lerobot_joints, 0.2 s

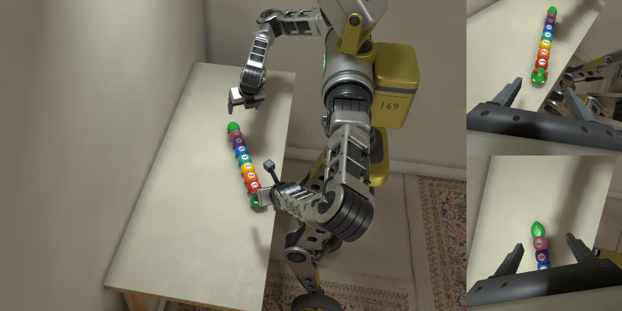R joints 66 31 -91 119 -125 108 152, 352 -142 885, 17 -34 -92, -90 -43 0, 85. L joints -3 99 -56 141 -129 7 -10, 216 209 876, 26 -61 -75, -92 -40 0, 85. Torso joints 448. Base. Camera 180 1029 1898, 12 -68 -73, -98 -18 0
{"right_j1.pos": 66.3, "right_j2.pos": 31.0, "right_j3.pos": -91.1, "right_j4.pos": 119.2, "right_j5.pos": -124.7, "right_j6.pos": 108.2, "right_j7.pos": 151.6, "right_grip.pos": 77, "left_j1.pos": -2.8, "left_j2.pos": 99.2, "left_j3.pos": -56.4, "left_j4.pos": 141.0, "left_j5.pos": -128.5, "left_j6.pos": 7.2, "left_j7.pos": -10.3, "left_grip.pos": 78, "t1.pos": 448.3, "forward.pos": 0.0, "left.pos": 0.0, "turn_left.pos": 0.0}

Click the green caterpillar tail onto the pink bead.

{"done": true}
